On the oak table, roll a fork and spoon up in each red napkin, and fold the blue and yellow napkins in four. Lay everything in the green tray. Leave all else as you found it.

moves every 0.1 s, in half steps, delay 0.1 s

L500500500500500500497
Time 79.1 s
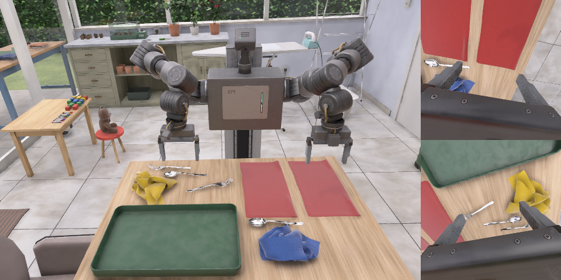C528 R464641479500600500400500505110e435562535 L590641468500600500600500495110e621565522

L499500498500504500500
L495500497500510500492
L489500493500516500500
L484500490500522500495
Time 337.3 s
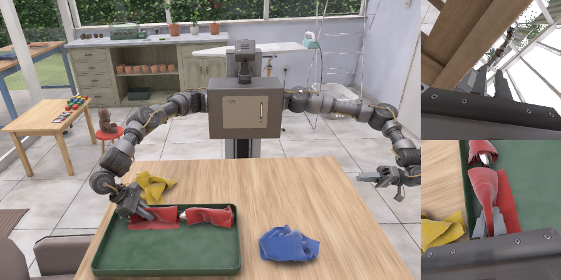C528 R439683453565576508499512401011e426621518 L638680498400498502501413450019e687646565

hold
hold
hold
hold
R500500500502500499511
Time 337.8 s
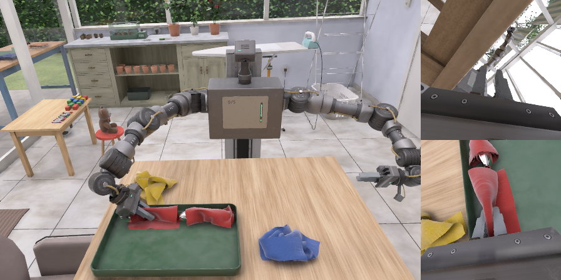C528 R439683453565576510498514401011e426621517 L638680498400498502501413450019e687646565

hold
R500500500500500500500
R500500500
R500500500499500498510
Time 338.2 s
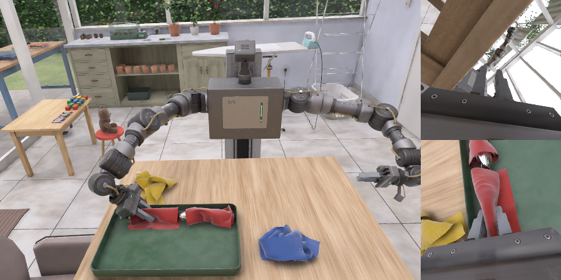C528 R439683453565575510498514401022e427622517 L638680498400498502501413450019e687646566

R500498500
R500498500500500500510
hold
R501498502
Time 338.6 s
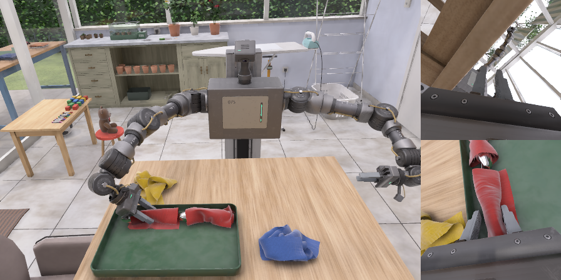C528 R439683453565575510498514401042e426622517 L638680498400498502501413450019e687646565

R500498500
hold
hold
hold
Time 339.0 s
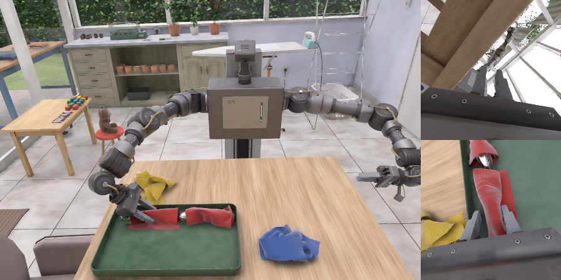C528 R439682453565575510498514401042e426621517 L638680498400498502501413450019e687646565

hold
R498494501
R496490501497500500503
R491484502496500501500
R490482500493500501506
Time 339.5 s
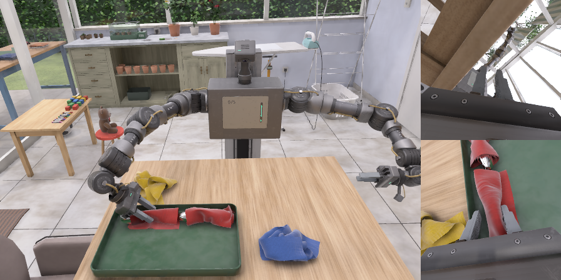C528 R439681453565575509499513401042e426621518 L638680498400498502501413450019e687646565

R488478502493500501500
R490474500493500501500
R490476500494500502500
R493480501496500501500
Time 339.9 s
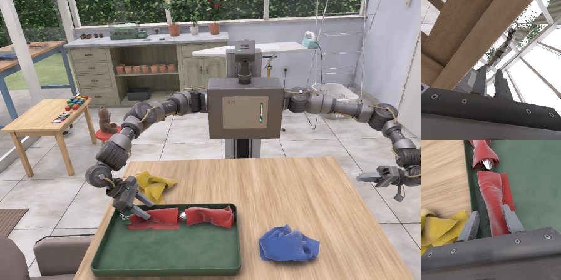C528 R437677453565576505498508400048e423616520 L638680498400498502501413450019e687646565

R496486501497500500500
R496490501497500500503
R497494500
hold
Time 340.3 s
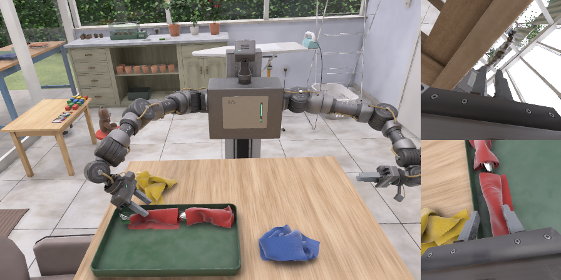C528 R436674453564576504498506400049e422613521 L638680498400498502501413450019e687646565

hold
hold
hold
hold
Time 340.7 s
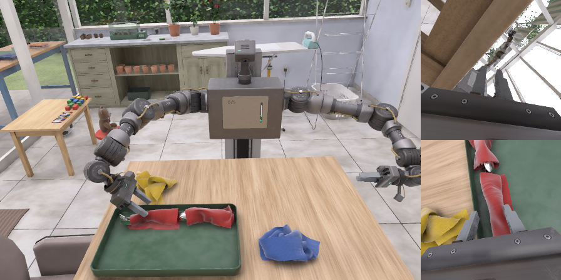C528 R436674453564577503498506400051e422613521 L638680498400498502501413450019e687646565

hold
hold
R500494500 L500494500
R500486500e498484501 L500486500e500486503
R500472500e498472501 L500472500e500474503
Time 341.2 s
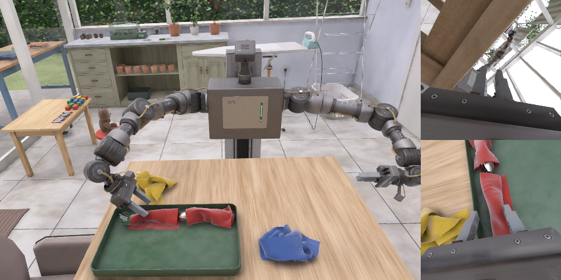C528 R436673453564577503498506400051e422613521 L638679498400498502501413450019e687646566

R498462501e498460501 L498462501e500462500
R498454501e500456500 L498452501e501458502
R500444500e501450502 L500444500e503452503
R500452500e500456500 L500452500e501456502
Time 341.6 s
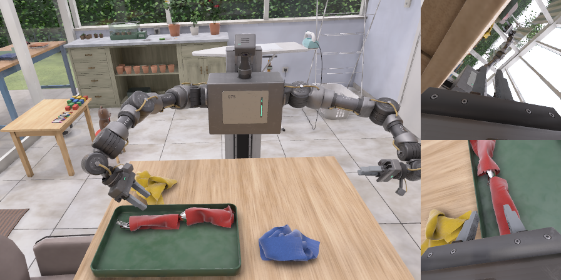C528 R435665453564577503498506400051e422606522 L638671498400498502501413450019e687640566

R500456500e500458500 L500458500e500458500
R500460500e500458500 L500460500e500458500
R500456500e500456500 L500456500e500456500
R500456500e500456500 L500456500e500458500
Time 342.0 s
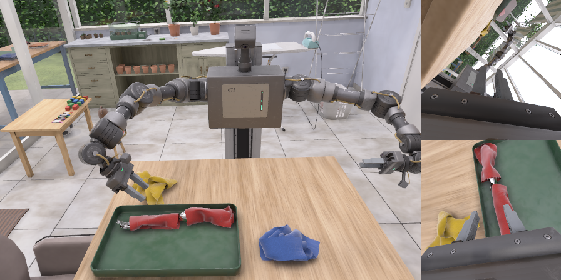C528 R436656453564577503498506400051e422597522 L638662498400498502501413450019e687631566

R500458500e500458500 L500458500e500458500
R500458500e500458500 L500458500e500458500
R500458500e500458500 L500458500e500458500
R500458500e500458500 L498458501e500458500
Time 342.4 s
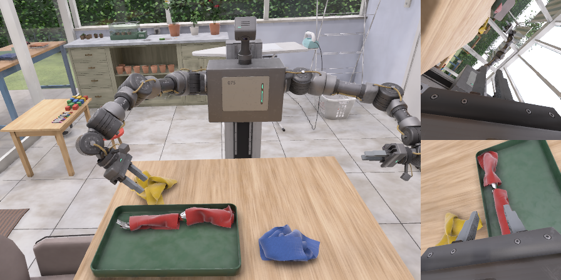C528 R436647453564577503498506400051e422589522 L638654498400498502501413450019e687622566

R498458501e500458500 L498456501e500458500
R498460501e500460500 L500458500e500458500
R500458500e500458500 L500458500e500458500
R500458500e500458500 L500460500e500458500
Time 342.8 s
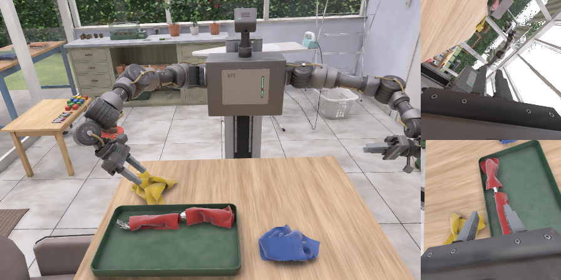C528 R435639453564577503498506400051e422580522 L638645498400498502501413450019e687614566

R500458500e500458500 L500458500e499458498
R500460500e500460500 L500460500e499460498
R500462500e500460500 L500460500e500460500
R500460500e500458500 L498460501e500460500
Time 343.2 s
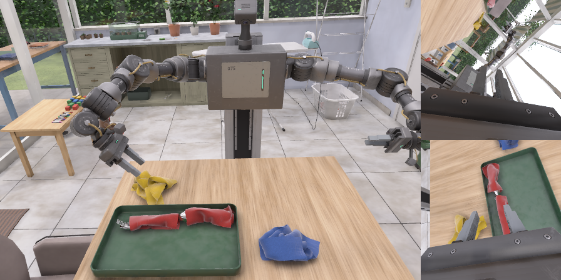C528 R436631453564577503498506400051e422572522 L638637498400498502501413450019e687606566

R500462500e500460500 L498462501e500460500
R500468500e499464498 L500468500e497462497
R498480501e499476498 L500480500e497474497
Le499486496
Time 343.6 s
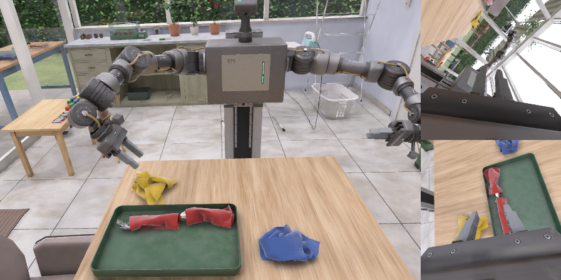C528 R436624453564576503498506400051e422564522 L638631499400498502501413450019e687598566

hold
hold
hold
hold
R501508504498498504497
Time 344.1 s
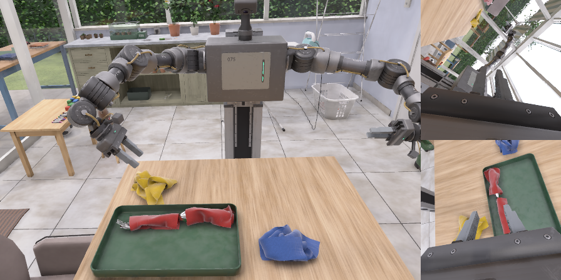C528 R436624453564576503498506400051e422563521 L638630498400498502501413450019e687596566

R505518512498496510496e500486503
R508528519498494517500
R511534522497492521500
R510540525495492525500
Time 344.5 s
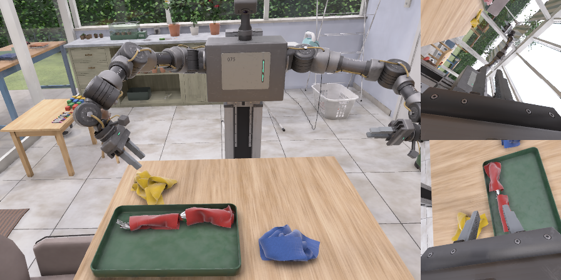C528 R437628456558581504501504400047e421561522 L638630498400498502501413450019e687596566

R510544528496492527497
R510544531496490529496e494488508
R511546529496490529500
R511546529496490527500
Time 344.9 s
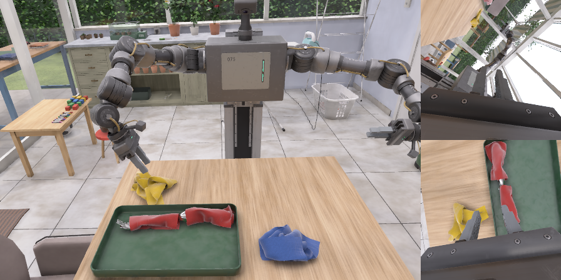C528 R439637461542591504506501400043e420556525 L638630499400498502501413450019e687596566

R510544528496490527497e489502506
R509542529496490527500e490510503
R511544529496490527500e491512502
R511546529496492527500e494514499
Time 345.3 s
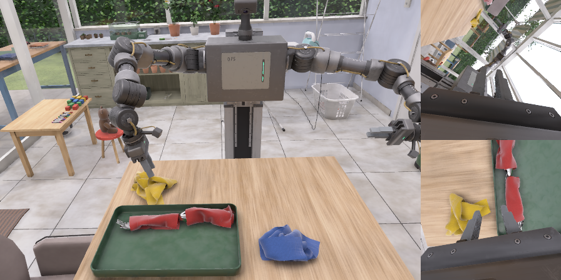C528 R441645467525597503513500401040e417557526 L638630498400498502501413450019e687596566

R513546528496492527497e497518497
R510540525496492524496e499524493 L500500500
R508534522497492521500e501524492
R506526516497494515500e502518493
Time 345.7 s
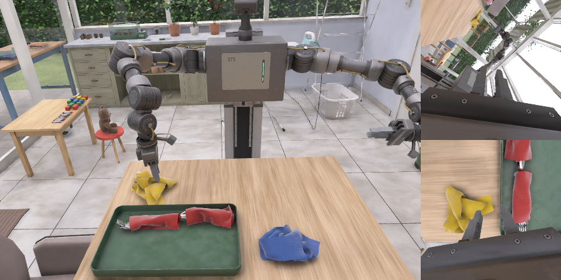C528 R443654472508600501519500402036e417560525 L638630498400498502501413450019e687596566

R505520512497496513500
hold
hold
hold
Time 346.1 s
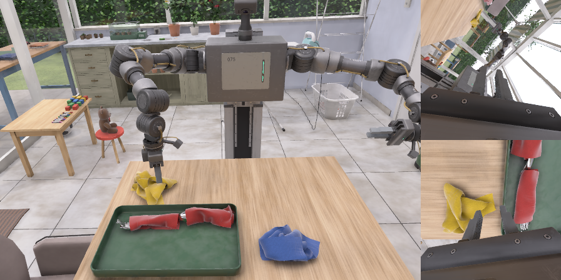C528 R444657474500600500521500402036e417563524 L638630498400498502501413450019e687596566

hold
R498512501
R498526501500498500497
R498544504503496500500
R498552504503494500500
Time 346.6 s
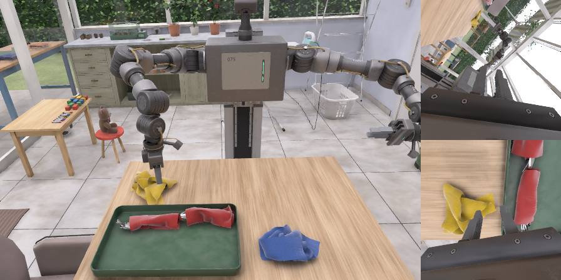C528 R444659474500600500522500402036e417564524 L638630498400498502501413450019e687596566

R498560504501494502500
R498564501500492500500
R498566501500492500500
R498562501500494500497
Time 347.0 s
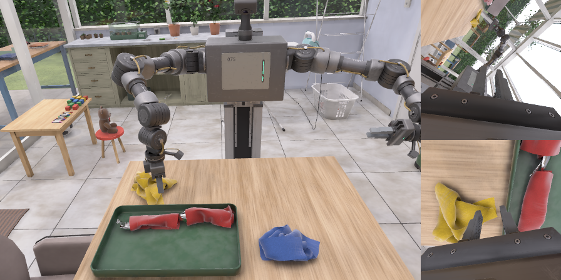C528 R443671475500600501526501403034e418571522 L638630498400498502501413450019e687596566

R498556501501496502500
R501548502
R500538500500498500500
R500526500
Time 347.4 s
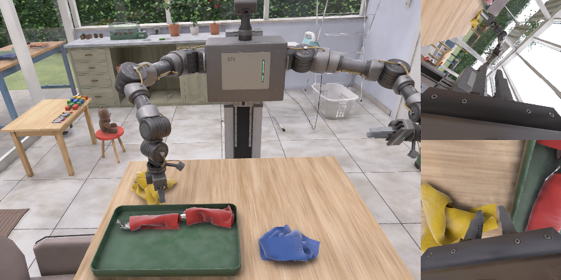C528 R443682475499600502529502404031e420579520 L638630498400498502501413450019e687596566

R500514500
hold
R500500500
hold
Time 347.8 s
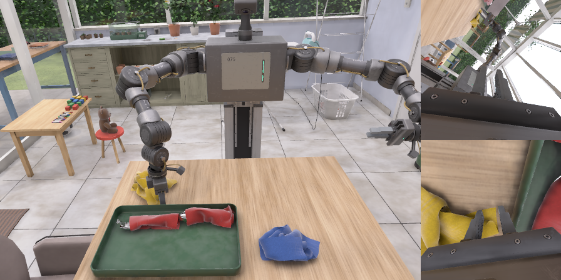C528 R443686475499600502530502404031e421581520 L638630498400498502501413450019e687596566

hold
R498504501
R500510500
R500512500
R500508500
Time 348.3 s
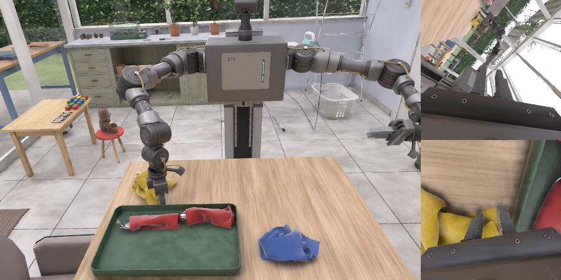C528 R443687475500600502530502404031e421582520 L638630498400498502501413450019e687596566

hold
R498504501
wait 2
R499504498500500500496
R500504497
R501504494500500500495
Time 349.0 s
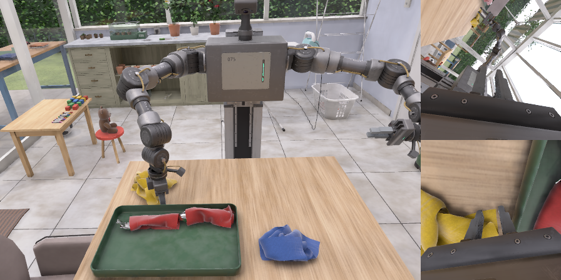C528 R443687475499600502530502405029e421583519 L638630499400498502501413450019e687596566

R502504493500500500495
R502504493500500500495
R501504494500500500495
R501504494499500498495
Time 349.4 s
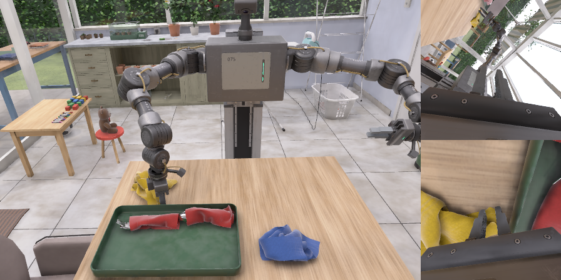C528 R444687474499600502530502405020e422583519 L638630499400498502501413450019e687596566

R501504494499500498495
R501504494500500500495e502510499
R501504492
R501504492500500500497
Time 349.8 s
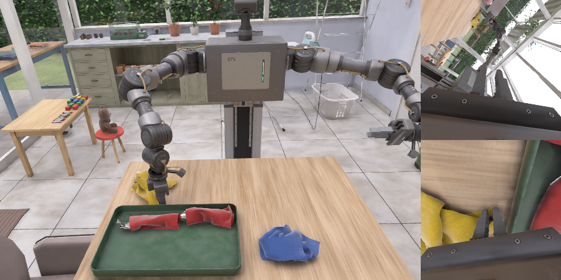C528 R444687473499600502530502405010e423583518 L638630499400498502501413450019e687596566

R502504493
R501504494499500498497
R501504494
hold
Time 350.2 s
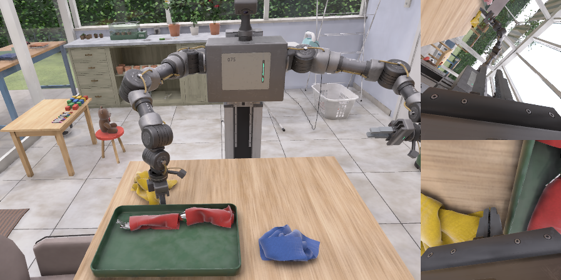C528 R444687472499600502530502405002e424584518 L638630499400498502501413450019e687597566

hold
hold
R504494499500500500505
R508484501
R513472503
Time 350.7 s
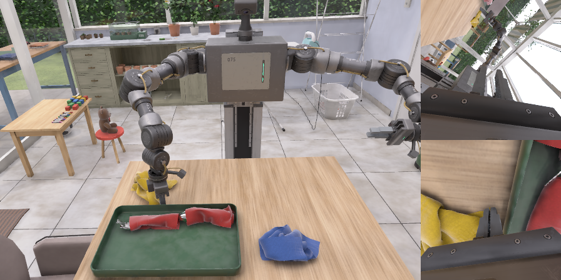C528 R445687472500600502530502405002e424584518 L638630499400498502501413450019e687597566

R515464506
R521458506500502497500
R522456508499506496500
R525456508499506493500
